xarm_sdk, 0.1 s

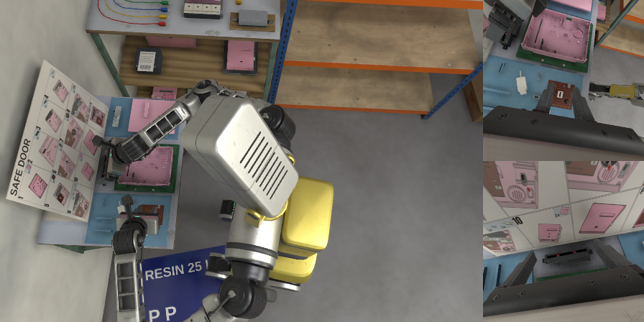R 576 -91 48, 67 13 -73, 19 -98 0, 110. L 384 31 74, 9 -58 -81, -99 -16 0, 34. Base. Camera 79 231 1204, 4 -35 -94, -98 -20 3
right.set_servo_cartesian([576.3, -90.8, 47.9, -179.9, -43.0, 11.0])
right.set_gripper_position(850)
left.set_servo_cartesian([383.9, 30.6, 74.4, 179.9, -36.0, -80.8])
left.set_gripper_position(261)
base.move(0.0, 0.0, 0.0)

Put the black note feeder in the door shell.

right.set_servo_cartesian([575.4, -91.2, 39.9, -179.9, -43.0, 11.0])
left.set_servo_cartesian([384.0, 30.4, 74.4, 179.8, -36.0, -80.8])
base.move(0.0, 0.1, 0.0)
